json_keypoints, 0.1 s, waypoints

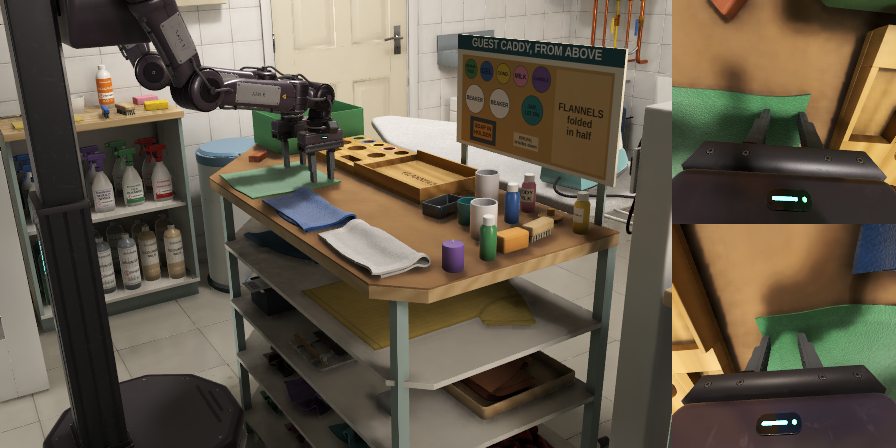R 526 -81 16, 0 0 -100, -100 -1 0, 39. L 532 98 16, 0 0 -100, 100 1 0, 39. Base. Camera -264 -1681 528, 43 84 -34, 88 -47 -4
{"right": {"points": [526.2, -81.2, 136.3, 555.8, -81.0, 16.4, 497.2, -81.4, 16.2]}, "left": {"points": [531.8, 98.4, 135.8, 560.9, 98.2, 15.7, 502.2, 97.6, 15.9]}, "base": [0.0, 0.0, 0.000]}

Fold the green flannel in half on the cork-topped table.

{"right": {"points": [526.3, -82.0, 135.4, 553.7, -81.5, 15.5, 499.2, -81.1, 15.4]}, "left": {"points": [531.6, 98.6, 134.5, 558.6, 98.5, 14.4, 503.9, 97.9, 14.6]}, "base": [0.1, 0.1, 0.000]}
